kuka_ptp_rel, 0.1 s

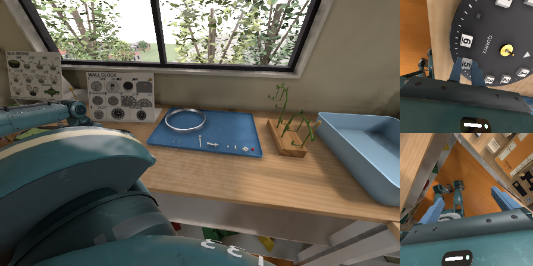R joints 153 58 -115 100 -53 114 -137, 349 -312 404, 0 0 -100, 0 -100 0, 110. L joints 80 132 -99 96 95 -73 87, 78 660 58, 0 0 -100, 83 56 0, 21. Torso joints 329. Base. Head 45 38. Camera 91 61 490, 56 56 -62, 71 -71 0

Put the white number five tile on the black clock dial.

R: PTP_REL {A1 -0.04, A2 -0.05, A3 0.00, A4 -0.06, A5 0.00, A6 -0.01, A7 -0.03}
L: PTP_REL {A1 -0.07, A2 -0.04, A3 0.02, A4 -0.02, A5 0.04, A6 0.02, A7 0.02}
L: GRIP(10.0)
